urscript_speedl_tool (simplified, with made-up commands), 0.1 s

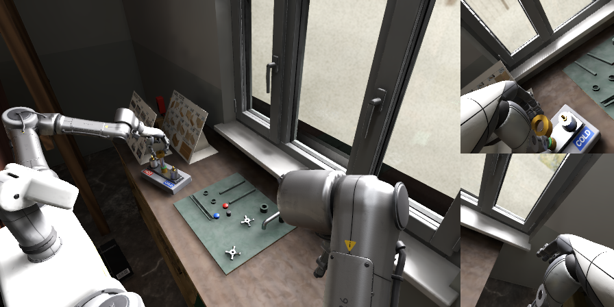R 193 466 308, 0 100 1, 96 0 27, 104, tips 9 -10 133, 25 112 135, 7 113 135, -11 113 131. L -368 711 1055, 0 100 -1, -78 -1 -62, 34, tips 14 -24 134, 26 -74 135, 7 -76 135, -11 -46 60. Base. Camera 1690, -3 57 82, 100 5 0

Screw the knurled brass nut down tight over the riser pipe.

right: speedl(in_tool([0.000, 0.000, 0.000, 0.00, 0.00, 0.00]), a=5)
right: rq_move(0)
right: set_thumb([0.000, 0.000, 0.000])
right: set_index([0.000, 0.000, 0.000])
right: set_middle([0.000, 0.000, 0.000])
right: set_ring([0.000, 0.000, 0.000])
left: speedl(in_tool([-0.118, -0.057, -0.036, 0.02, 0.06, -0.68]), a=5)
left: rq_move(207)
left: set_thumb([0.000, 0.000, 0.000])
left: set_index([0.000, 0.000, 0.000])
left: set_middle([0.000, 0.000, 0.000])
left: set_ring([0.000, 0.000, 0.000])
set_base([0.000, 0.000, 0.00])
